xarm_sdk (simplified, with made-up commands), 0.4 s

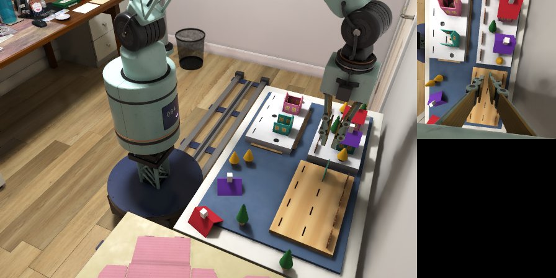R 779 -169 963, -2 2 -100, 100 -1 -2, 16. Camera 808 -1013 1629, -33 68 -66, 90 44 0
arm.set_servo_cartesian([779.1, -169.1, 963.0, -179.1, -1.0, 89.3])
arm.set_gripper_position(76)

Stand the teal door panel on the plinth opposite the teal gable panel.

arm.set_servo_cartesian([792.8, -182.4, 930.5, -180.1, -0.1, 89.2])
